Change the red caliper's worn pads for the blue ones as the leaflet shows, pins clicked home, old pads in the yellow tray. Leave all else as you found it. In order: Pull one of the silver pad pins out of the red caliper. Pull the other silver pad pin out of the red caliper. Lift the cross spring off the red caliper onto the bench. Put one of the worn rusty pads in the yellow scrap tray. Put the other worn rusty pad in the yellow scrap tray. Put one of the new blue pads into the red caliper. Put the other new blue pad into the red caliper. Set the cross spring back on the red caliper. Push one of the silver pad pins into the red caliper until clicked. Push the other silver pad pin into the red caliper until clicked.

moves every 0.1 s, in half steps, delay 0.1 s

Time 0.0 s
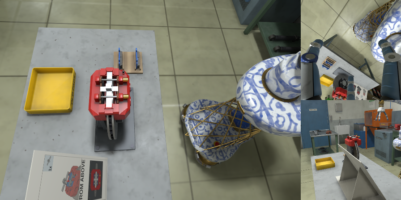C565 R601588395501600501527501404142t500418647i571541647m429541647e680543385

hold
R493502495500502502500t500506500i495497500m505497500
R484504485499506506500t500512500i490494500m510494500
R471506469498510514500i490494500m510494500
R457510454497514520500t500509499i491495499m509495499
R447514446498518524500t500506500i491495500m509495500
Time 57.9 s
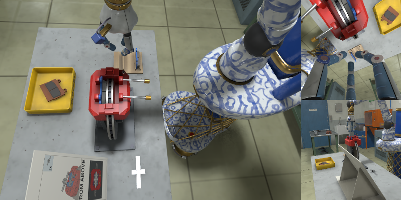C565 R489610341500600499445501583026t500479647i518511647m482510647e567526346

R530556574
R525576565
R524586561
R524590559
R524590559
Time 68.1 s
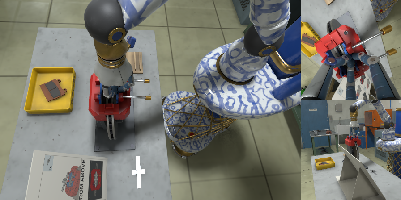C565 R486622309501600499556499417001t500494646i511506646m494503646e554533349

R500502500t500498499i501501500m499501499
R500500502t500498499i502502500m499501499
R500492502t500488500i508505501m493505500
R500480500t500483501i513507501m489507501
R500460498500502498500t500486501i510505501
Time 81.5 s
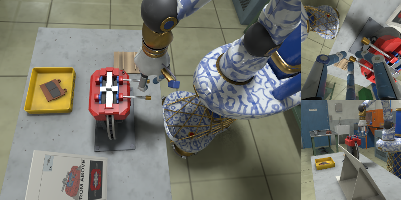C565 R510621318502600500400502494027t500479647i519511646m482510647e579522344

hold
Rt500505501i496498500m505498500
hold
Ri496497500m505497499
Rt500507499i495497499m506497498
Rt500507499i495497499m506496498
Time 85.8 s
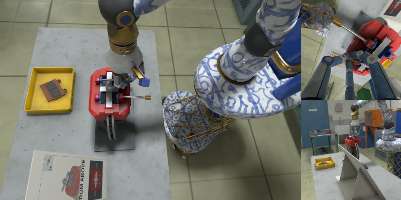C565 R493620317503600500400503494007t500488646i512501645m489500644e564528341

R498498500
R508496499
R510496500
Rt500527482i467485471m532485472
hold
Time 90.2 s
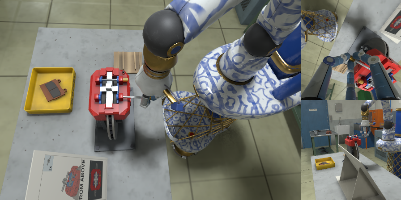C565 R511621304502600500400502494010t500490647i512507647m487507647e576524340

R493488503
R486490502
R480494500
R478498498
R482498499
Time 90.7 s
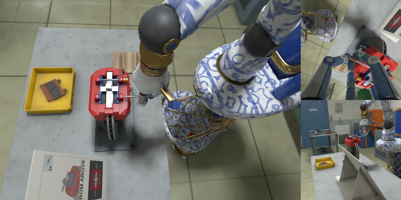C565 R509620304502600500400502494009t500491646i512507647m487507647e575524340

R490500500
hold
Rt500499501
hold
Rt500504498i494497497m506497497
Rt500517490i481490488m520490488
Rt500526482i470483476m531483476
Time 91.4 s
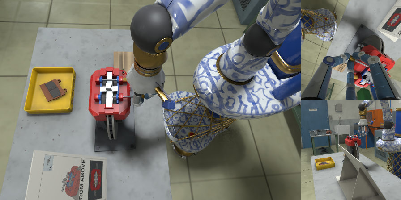C565 R506620304502600500400502494010t500490647i512506647m487506647e573525339

Rt500528480i466481471m534482471
R496498499i467482472
R490500500m532483472
R480500499i468484473
R468500498m532484473
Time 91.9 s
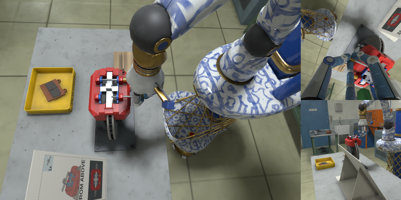C565 R506620304502600500400502494005t500492646i511504645m489505645e572525339

R462500497
R456500498
R456500498
R458500499
R462500499
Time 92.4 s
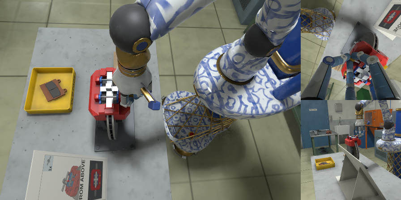C565 R498620303503600500400503494006t500491646i510503645m489503645e566528337

R467500500
R474500499
R478500500i468485472
hold
hold
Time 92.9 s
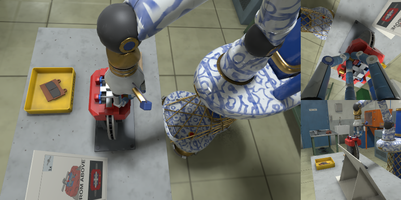C565 R494620303503600500400503494007t500488647i511501645m489501645e562530336

R486500500
R496500501
R508500501
R508500501i468486473m532486473
Rt500527481i467484472m532484472
hold
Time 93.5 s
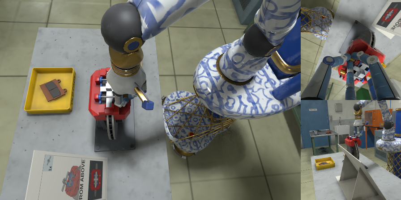C565 R495620303502600499400502494005t500491646i511504645m489504645e564529337

hold
hold
Rt500525483i467483471m533484472
R502502500
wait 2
R502500500t500519488i473486479m526487480
Rt500507497i490495495m510495495
Rt500499500i501500500m499500500
Rt500499500i501500500m499500500
R502500500t500498499i501500499m499500499
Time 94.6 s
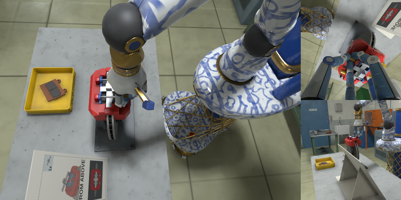C565 R495620303502600500400502494008t500490646i512504646m487504646e564529337

R502498500t500498499i501501499m499501499
R502492500t500493500i504503500m496503500
R502484502t500487501i510508501m490508501
R503470507t500483501i514510501m486510501
R507460516t500484501i512509501m488509501
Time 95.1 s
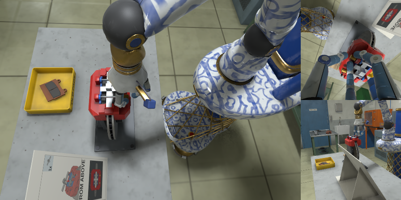C565 R496617303502600500400502494025t500480646i519509646m481509646e565529337

R518458538
R528460560
R535460577
R538460586m500501500
R537464588
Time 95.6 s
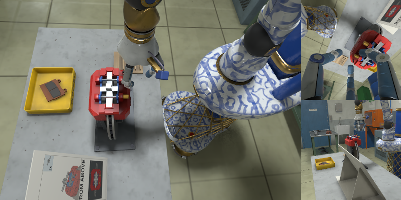C565 R502607317501600499400501494049t500467647i528516647m472516646e575524343

R536468582
R528474562
R517482542
R509492520
hold
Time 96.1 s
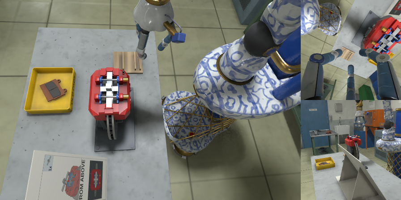C565 R509600333501600499400501494049t500467647i528516647m472516646e587520350

hold
hold
hold
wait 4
R498498502
hold
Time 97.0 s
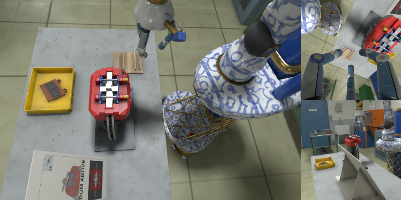C565 R509600334502600500400502494049t500467647i528516647m472516646e587520350

R498500500
hold
hold
hold
hold
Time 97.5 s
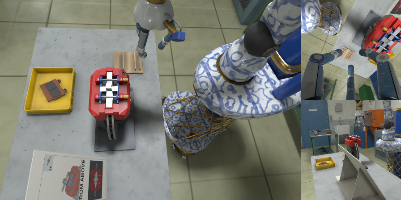C565 R508600334502600499400502494049t500467647i528516647m472516646e587520350

hold
hold
hold
hold
hold
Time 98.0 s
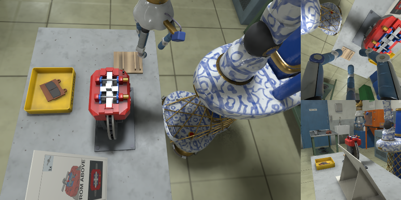C565 R508600334502600499400502494049t500467647i528516647m472516646e587520350

done
